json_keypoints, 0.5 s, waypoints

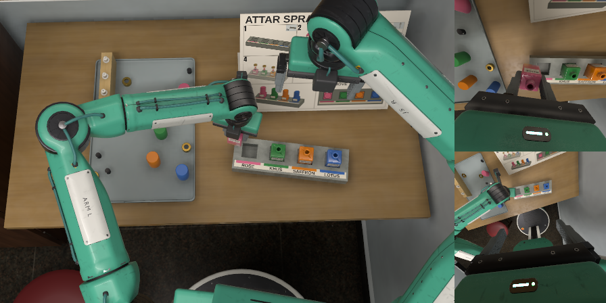R 490 -47 561, 0 1 -100, 0 -100 -1, 110. L 561 87 114, -1 1 -100, -18 -98 -1, 38. Base. Camera 101 60 1344, 32 3 -95, 11 -99 0
{"right": {"points": [489.6, -47.2, 681.4, 490.0, 18.5, 561.8, 489.9, -111.5, 561.0]}, "left": {"points": [561.9, 86.2, 234.1, 556.0, 58.8, 113.8, 566.3, 115.8, 114.3]}, "base": [0.0, 0.0, 0.000]}

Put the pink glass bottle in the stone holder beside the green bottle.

{"right": {"points": [489.4, -47.4, 681.5, 489.8, 18.4, 561.9, 489.7, -111.6, 561.0]}, "left": {"points": [548.9, 45.7, 205.6, 547.7, 23.7, 85.4, 548.1, 69.6, 85.8]}}
